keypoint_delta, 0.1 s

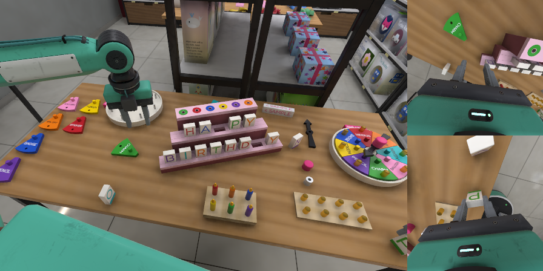R 511 535 134, 0 100 0, 23 0 -97, 37. L -192 402 420, -1 100 0, 98 1 21, 42. Base. Camera 1389, 0 74 67, 100 0 0

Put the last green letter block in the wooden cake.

R493468505501500492500500510 L500500500500499499500500499 B500500500
